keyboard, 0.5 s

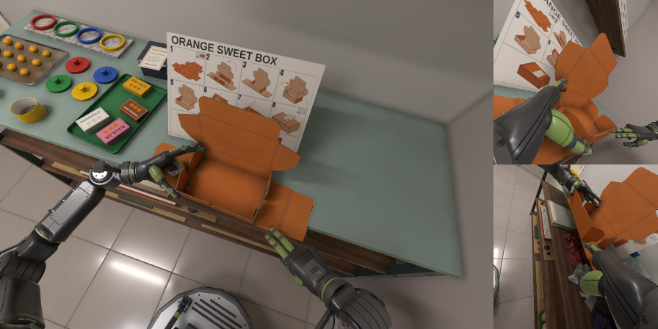R 157 649 40, -3 100 8, -56 -8 82, 58, tips 24 75 101, 27 144 97, 4 153 102, -10 37 59, -21 38 54. L -127 589 261, 88 13 -47, -48 21 -85, 96, tips 14 9 124, 27 -144 97, 5 -139 114, -10 -37 59, -21 -38 54. Base. Camera 1510, 6 89 46, 100 -6 0

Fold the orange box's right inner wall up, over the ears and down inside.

R> d10 f6 s22 i1 e5 j1 L> d1 w2 thumb 2 -3 1 middle 0 1 1
